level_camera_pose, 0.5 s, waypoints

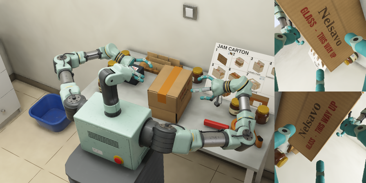R 234 1190 1366, -80 41 44, -36 -91 20, 96, tips 0 -56 146, 48 28 146, -48 28 147. L -44 1191 1517, 80 41 -43, -36 91 20, 96, tips 0 56 146, 48 -28 146, -48 -28 147. Base. Camera 1380, -5 65 75, 100 7 0
R559798591420541544464409520096t500500500i500500500m500500500 L489798629580541457464591520096t500500500i500500500m500500500 B500500500

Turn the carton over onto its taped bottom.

R546808602411518542484402507096t500499500m500500499 L501808623589517458484598508096m501501500 B499500500
